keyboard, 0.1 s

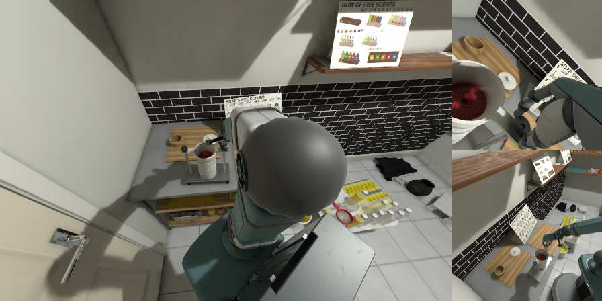R -9 534 495, 0 100 0, -14 0 99, 7, tips 0 31 125, 29 61 125, 6 45 69. Base. Head -39 49. Camera 1598, 0 75 66, 100 0 0

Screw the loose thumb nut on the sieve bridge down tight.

> x7 thumb 2 0 -1 index -2 1 0
